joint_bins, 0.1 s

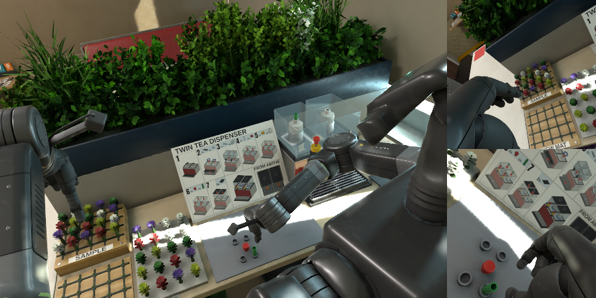R joints 73 3 -97 103 35 -102 111, 391 74 907, 3 -1 -100, 98 -20 4, 16, tips 15 25 124, 15 68 126, 6 43 74, -10 40 66, -22 39 59. L joints 10 114 20 94 111 -80 12, 378 465 1313, 0 0 -100, -100 0 0, 96, tips 15 12 123, 21 -106 124, 4 -106 125, -13 -107 122, -28 -104 102. Torso joints 346. Base. Camera -143 393 1670, 74 -36 -56, -51 -85 -13

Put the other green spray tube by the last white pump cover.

125 127 126 125 125 130 128 41 128 128 128 128 128 128 128 128 128 128 128 128 128 128 128 128 128 128 128 128 128 128 255 128 128 128 128 128 128 128 128 128 128 128 128 128 128 128 128 128 128 128
